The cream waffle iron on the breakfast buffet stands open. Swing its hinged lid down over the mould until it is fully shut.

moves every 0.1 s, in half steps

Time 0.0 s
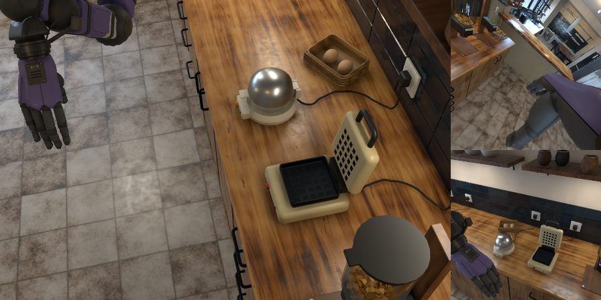C554 R408693413501600501518500402093t515490622i521603619m504605623r487605619l472601598e421700490

Rt500501500i500499500m500499500r500499500
R517504501500498503500t500509500i500492502m500491500r500491500l500494503
R543510501497494508500t500512500i500490503m500488500r500488500l500492504
R572518503494490513500t500511500m500488500r500489500l500492504
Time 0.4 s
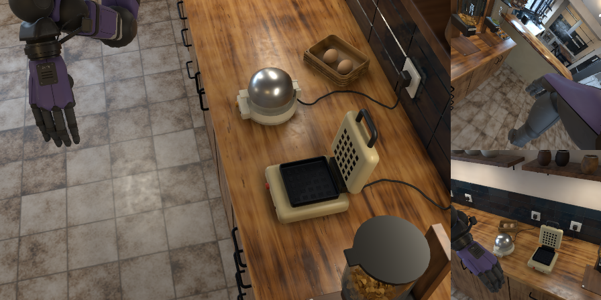C554 R414695413497600499521500402081t515499622i521596621m504596623r488596620l472596602e423702491

R593522505492488517500t500511500i500492502m500488500r500490500l501494503
R605522509490486515500t500511500i500490501m500488500r500489500l501494503
R607522513489484514500t500510500i500489501m500488500r500489500l501491503
R607522516487484513500t500507500i500488500m500488500r500490500l500490503
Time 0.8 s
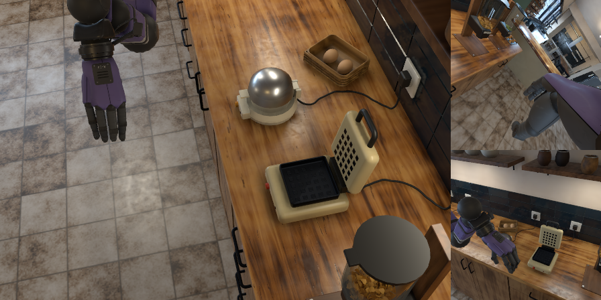C554 R435700415485598491532496405056t515511622i521584623m504581623r488583620l473587605e435712496

R607522516486486512500t500506500i500494500m500495500r500495500l500490503
R605520519484484510500t500505500i500495500m500495500r500495500l500497501
R605518522483482509500t500506500i500496500m500498500r500496500l500497501
R604518523484482508500t500499500m500497500l500497501
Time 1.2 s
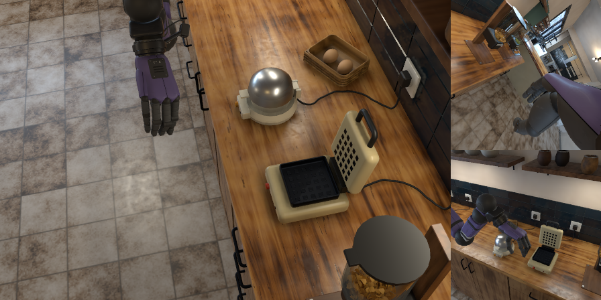C554 R458704418479595477543488411043t515518622i521577623m504575623r488577620l472580607e445721504

R604518523485482503500t501510497i500490499m500495498
R604518523486480502500t500502500i500499500m500500499
R604518526486478502500t500507499i500496500m500499500
R603516525486476502500t499498501i500504500m500503501
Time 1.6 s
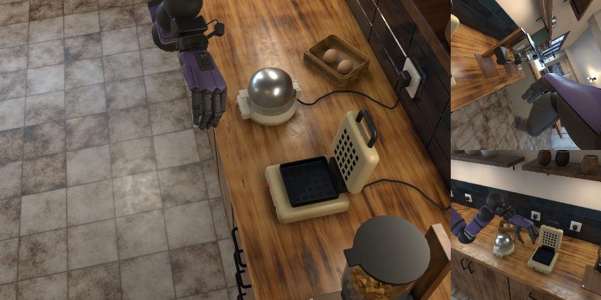C554 R477707422480592465555481419036t515522622i521573623m504574622r488576620l472577607e451726511

R603518525487476500500i500502500
R603518525490476497500
R601520527491474495500t500498500
R601520527492472497500e522508515
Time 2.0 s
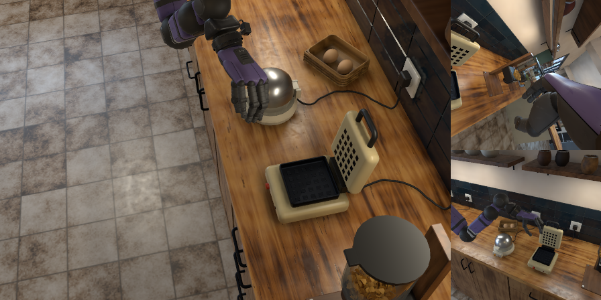C554 R502711428489588454570474434040t515520622i521575623m504575623r488576620l472577607e457729517

R601522527492472497500e515500507
R601522527495470496500
R602526529498470496500
R599522527498468496500
